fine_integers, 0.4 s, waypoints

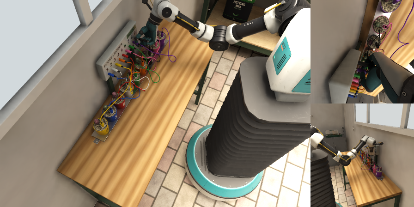R 615 -255 197, 70 65 -29, -21 -20 -96, 0, tips 15 36 106, 18 56 109, 7 46 63, -10 43 55, -22 42 51. Base. Camera 469 579 1064, 3 -51 -86, -100 -5 -1
61479,-25526,19694,-17469,7534,-5703,0,1469,3625,10580,1847,5586,10861,671,4563,6261,-1029,4322,5526,-2215,4226,5071,0,0,0

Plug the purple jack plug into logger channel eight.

62767,-26149,19977,-17474,7503,-5762,0,2083,6045,8810,2369,3153,8932,669,4475,6202,-1064,4290,5570,-2154,4186,5033,18,7,0
